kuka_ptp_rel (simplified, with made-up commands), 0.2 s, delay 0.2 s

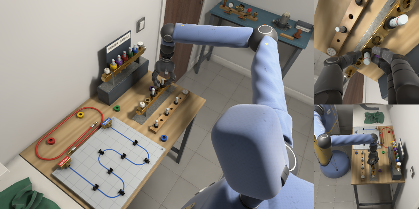R joints 110 55 -118 94 -78 10 80, 781 -492 132, 0 0 -100, 68 73 0, 27, tips 0 -26 177, 15 24 178, -15 24 178. Torso joints 735. Camera 85 301 1118, 45 -49 -75, -67 -74 9

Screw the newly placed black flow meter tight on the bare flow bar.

PTP_REL {A1 1.43, A2 -0.57, A3 -2.30, A4 0.01, A5 1.26, A6 0.89, A7 -20.34}
